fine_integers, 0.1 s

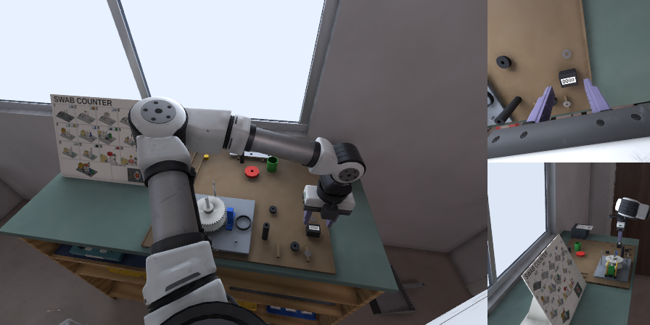R 472 -329 76, 0 0 -100, -46 -89 0, 52. Base. Head -20 43. Camera 248 -28 596, 68 -25 -69, -34 -94 0
47178,-32918,7555,-30495,7489,-46,5172,0,0,0,-3495,7579

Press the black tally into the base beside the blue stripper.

47188,-32990,7440,-30519,7504,-64,5172,-8,-4,0,-3518,7575
